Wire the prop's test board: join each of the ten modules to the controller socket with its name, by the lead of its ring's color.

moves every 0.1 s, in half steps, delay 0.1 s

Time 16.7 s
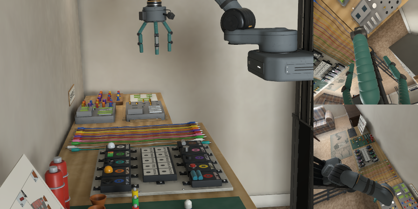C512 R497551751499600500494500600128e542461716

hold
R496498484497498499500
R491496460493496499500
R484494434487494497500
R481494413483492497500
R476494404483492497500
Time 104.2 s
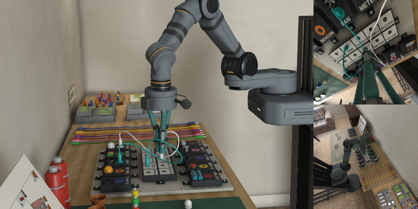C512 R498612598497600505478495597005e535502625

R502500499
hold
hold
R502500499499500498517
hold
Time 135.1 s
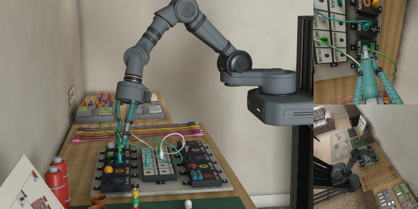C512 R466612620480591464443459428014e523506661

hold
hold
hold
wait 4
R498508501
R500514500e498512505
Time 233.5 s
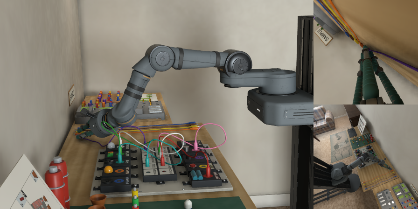C512 R420624693435541564529591471015e500546654

R500506500
hold
hold
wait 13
R504476498496500502500
R507442496493502504500
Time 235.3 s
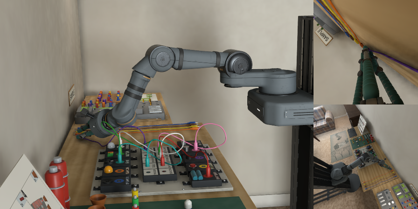C512 R420624693435541564529591471014e501544654

R512414492489504505500
R517402485484506508500
R525406474480508513500
R535414467476512514500
R541432457472512516500
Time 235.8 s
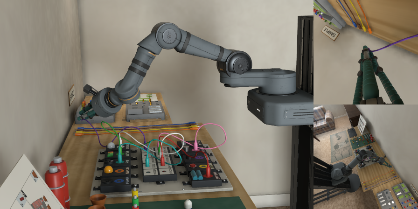C512 R425601688434545561519588456014e510520654

R543450449468514516500
R544464446468514516500
R545472443470514515500
R547476442470514515500
R547476442467516515500
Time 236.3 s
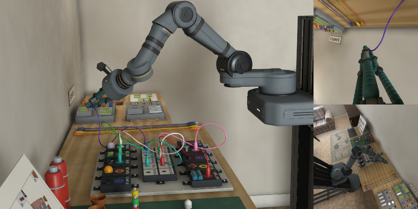C512 R437588674434551555499573431014e523506650

R546476445466516513500
R545476443468516512500
R547476442468516512500
R547476442468516512500
R548478444468518512500e542480499
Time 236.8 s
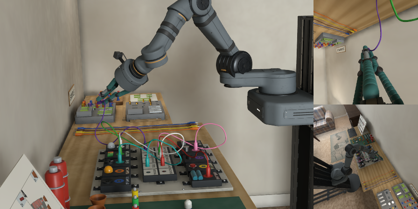C512 R450581658434559547480547414014e536497648

R548478444469518509500
R550480448468518507500
R552482449468520507500
R554482448469520509500
R555484450468520507500
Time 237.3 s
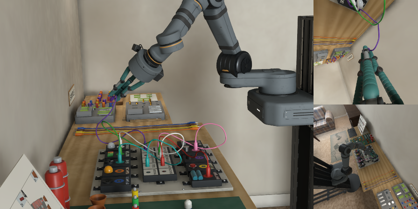C512 R464576644436566539462517409014e547492648

R557486453469520505500
R557488453469520505500
R558490455469522505500
R561492458469522505500
R563494461470522502500
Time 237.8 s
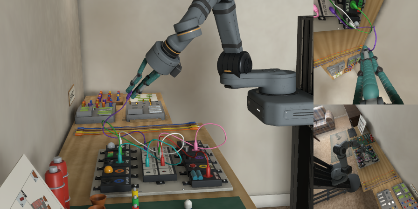C512 R480572631438572531444487418014e557488649

R563494461470524502500
R563494461471524501500
R566496462471524501500
R567496464470524499500
R566496462472524498500
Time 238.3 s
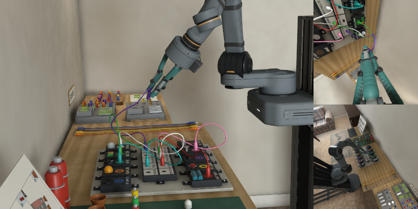C512 R498570620442579522429465439014e564486652

R566496462473526496500
R566498462473526496500
R564504463473526496500
R561516465473528496500
R558532464475528495500
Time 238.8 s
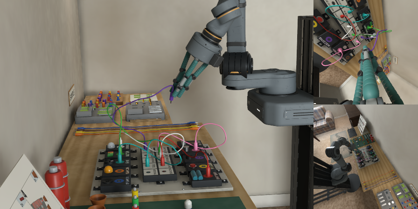C512 R516570610449585514416455470014e568485652

R554550466477526494500
R547570469478524493500
R539586476478522493500
R527594482483518493500
R516594487486514494500
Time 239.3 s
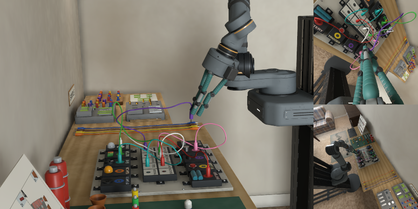C512 R529588602456589508410456500014e568487640

R509582491489512496500
R506566495494508496500
R505546497495504496500
R504528498496502497500
R500514500497502499500
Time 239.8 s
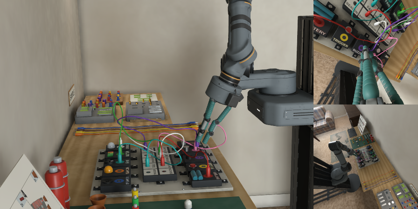C512 R532607600459591506409459510014e566492629

R500504500
hold
hold
hold
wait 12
R506504499498500501500
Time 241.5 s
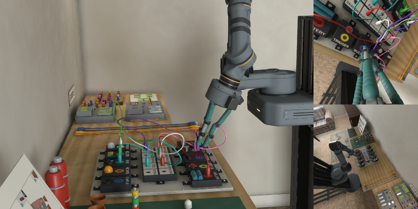C512 R532608600459591506409459511014e566492629

R511506499499500503500
R506510499
R502514499
R500512500
R500508500
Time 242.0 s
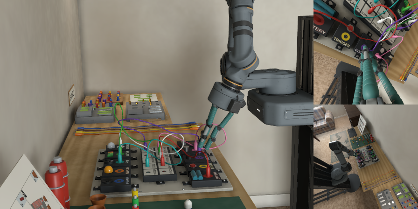C512 R533611600458591505410458511014e566493627

R500508500
R500508500
R500508500
R500506500
R500504500
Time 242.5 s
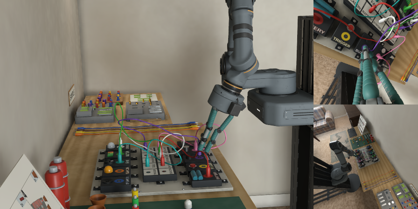C512 R533612600458591505410458511014e566494625

hold
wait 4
R500510500
R500516500
R500518500
R498518501
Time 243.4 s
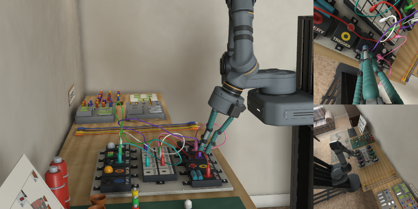C512 R533614600458590505410457512014e566496624

R498516501
hold
hold
hold
hold
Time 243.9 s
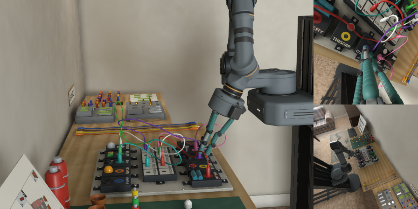C512 R533615600458590505410457512014e566496623

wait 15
R500504500
R501500502
R501498502
hold
hold
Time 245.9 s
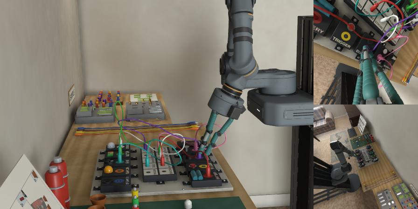C512 R533615600458591505410458511014e566496624

R501498502500500500500
hold
hold
R500498500500500500510
R500498500500500500508
hold
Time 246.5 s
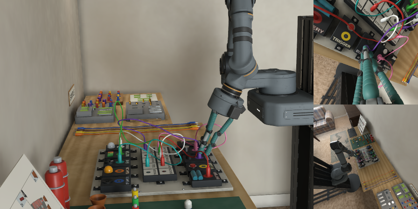C512 R533615600459591505410458511018e566495624

hold
hold
hold
R511478499499504498500
R521450498498508496500
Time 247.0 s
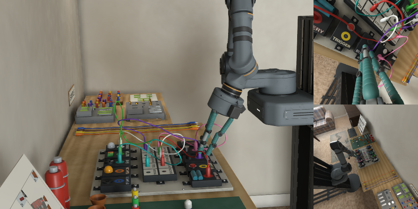C512 R534613600459591505410459513023e566494626

R529426499495512496500
R529416503494518492500
R514420515489524488500
R497434526486528487500
R476454537486530487500
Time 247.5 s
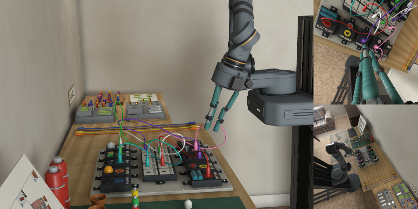C512 R539592603468595503411469532023e568486646

R462472540486532487500
R454484541485532488500
R451488545484530490500
R449490546484530490500
R451490545484532490500
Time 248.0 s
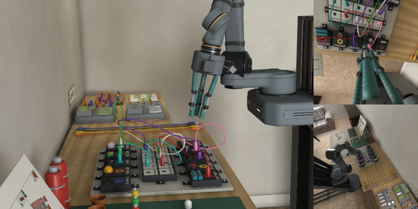C512 R526587614479598496422486561023e566485662

R450490543484532490500
R451490545483530493500
R451490545483530493500
R453490544483532493500
R453490544484532495500
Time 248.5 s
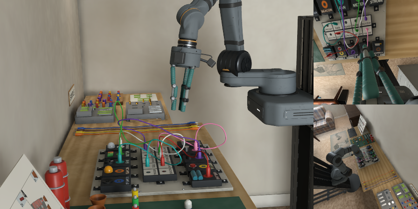C512 R513584627485598485443504582023e564485671

R451488545482530496500
R451490545482530496500
R451492545483532497500
R451494545483532497500
R451494545481530498500
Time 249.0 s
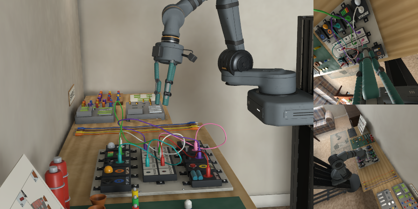C512 R499581639483595473470521593023e561486679

R452498547481532498500
R450500548482532500500
R449504546482532500500
R451506545482530500500
R452508547481530503500
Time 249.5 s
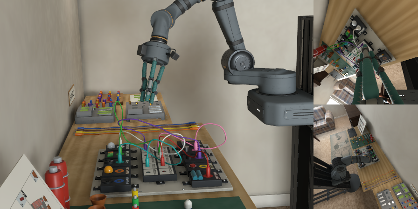C512 R485582652475589463499538593023e555488686

R450510548481532503500
R450512548481532503500
R449516546482532505500
R450518548482532505500
R452518547483532506500
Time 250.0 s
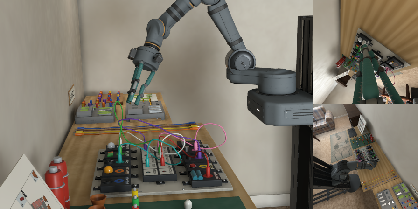C512 R471586666461581457524554581023e548492695

R450520548483532506500e482522536
R450522548483532506500
R450522548484532508500
R449520546485532510500
R451520545483530511500
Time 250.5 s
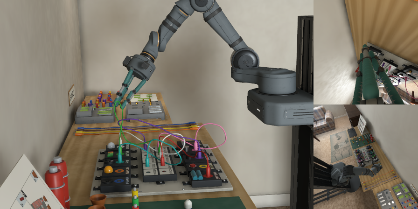C512 R457592679443572460543567560023e542499704

R452522547483530511500
R450522548485532510500
R449520546486532512500
R450520543487532514500
R451522545487532514500
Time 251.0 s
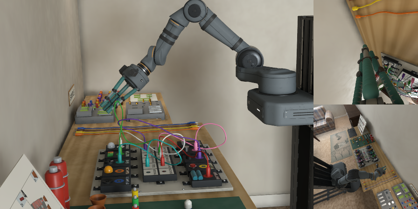C512 R444598693426560469550579535023e537509710

R452526542487532514500
R453532535488532515500
R457544526488530515500
R463556516489530514500
R471558508491526513500e470570477
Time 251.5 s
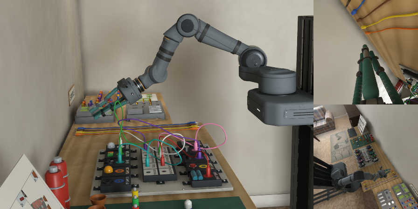C512 R432609703413547487546588510023e528525709

R479554499495520512500
R487540497497514508500
R492528493498510505500
R495514494
hold
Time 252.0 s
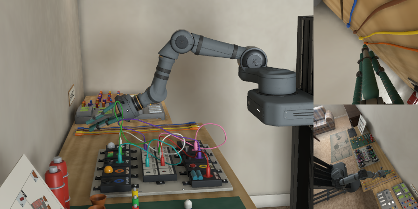C512 R428620703409541496541591502023e523537705

hold
hold
hold
hold
R482502500
R464504500
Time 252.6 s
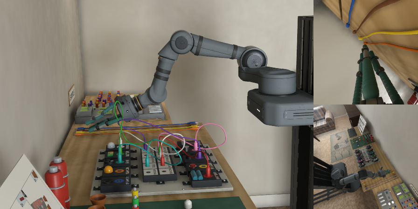C512 R427619703409541496541591502023e522538705

R457508499498498501500
R460510500
R476514501
R488516499
R497514499
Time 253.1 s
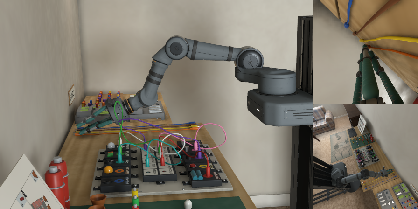C512 R418623703409541495541591501023e518543705

R500510500500500500477
R500508500
R500508500
R501506497
R501508497
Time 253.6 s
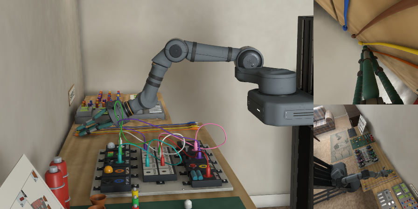C512 R418624703409540495540592501015e517545705

hold
hold
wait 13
R502478495500496500500
R505446493500492500500
R508416489499488503500
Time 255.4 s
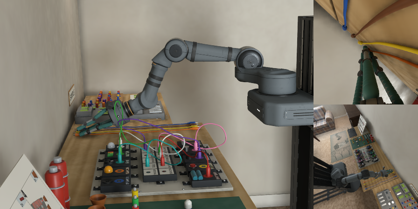C512 R419621702408540493540592502014e519540705

R512406480497482504500e539438519
R518412464496476505500
R527422451494470505500
R534444435494466505500
R538462425496462505500
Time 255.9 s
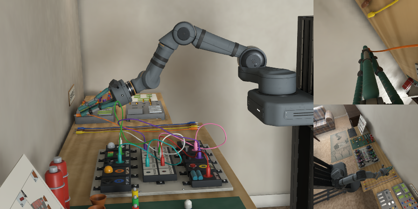C512 R424598693410536474535593507014e528526709

R540476419495462503500
R541486417494462501500
R541490414496460500500
R541490414497460499500
R541488417498460496500
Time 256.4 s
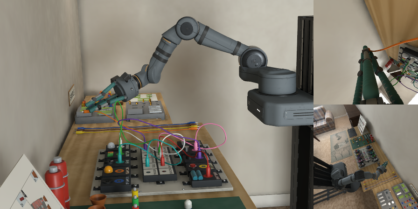C512 R435593671424533444530594516014e529524709

R541488417498462496500
R540490415500462496500
R541490414502462495500
R541490417504462494500
R541490417504464494500
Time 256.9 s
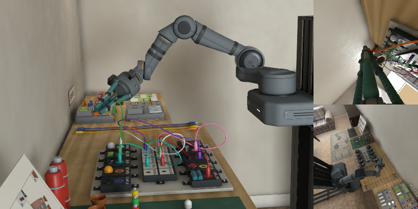C512 R446590648450537421527593526014e525522703

R539490417505464493500
R538490416507464492500
R539490417510466493500
R538490420510466493500
R536490426512466492500
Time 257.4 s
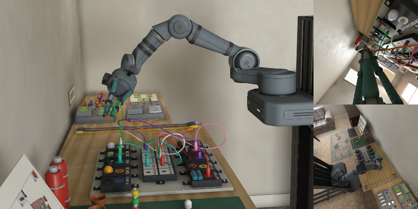C512 R457587625482545413521589541014e519521691

R534494431514468493500
R534496435517468494500
R534496440519468493500
R532498443520470495500
R532498448521472496500
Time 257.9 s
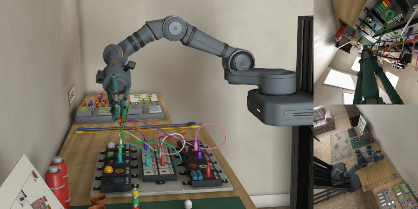C512 R467585607512559420512579560014e512523674

R532500452522472495500
R530500458523472497500
R527502461524474499500
R528504466527474500500
R528506470528476502500
